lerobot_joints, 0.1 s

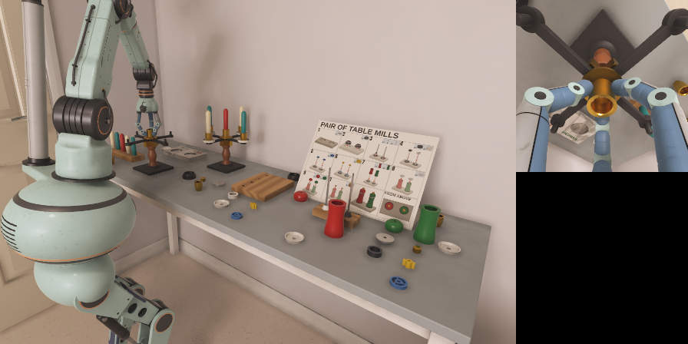R joints -37 16 113 -7 45 -64, 340 261 172, 1 0 -100, -28 96 0, 25, tips 0 -20 146, 18 10 146, -18 11 146. Torso joints 266. Base. Camera -415 -940 475, 74 58 -33, 63 -78 3
{"j1.pos": -37.0, "j2.pos": 15.8, "j3.pos": 112.6, "j4.pos": -7.4, "j5.pos": 44.6, "j6.pos": -64.1, "grip.pos": 17, "thumb_x.pos": 0.0, "thumb_y.pos": -20.3, "thumb_z.pos": 146.1, "index_x.pos": 17.7, "index_y.pos": 9.8, "index_z.pos": 146.0, "middle_x.pos": -17.6, "middle_y.pos": 10.7, "middle_z.pos": 145.8, "t1.pos": 266.1, "forward.pos": 0.0, "left.pos": 0.0, "turn_left.pos": 0.0}

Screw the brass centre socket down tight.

{"j1.pos": -37.1, "j2.pos": 15.8, "j3.pos": 112.6, "j4.pos": -7.7, "j5.pos": 44.8, "j6.pos": -35.8, "grip.pos": 7, "thumb_x.pos": 0.0, "thumb_y.pos": -11.8, "thumb_z.pos": 142.4, "index_x.pos": 7.2, "index_y.pos": 4.6, "index_z.pos": 141.0, "middle_x.pos": -8.6, "middle_y.pos": 3.7, "middle_z.pos": 140.9, "t1.pos": 266.1, "forward.pos": -0.1, "left.pos": 0.1, "turn_left.pos": 0.0}
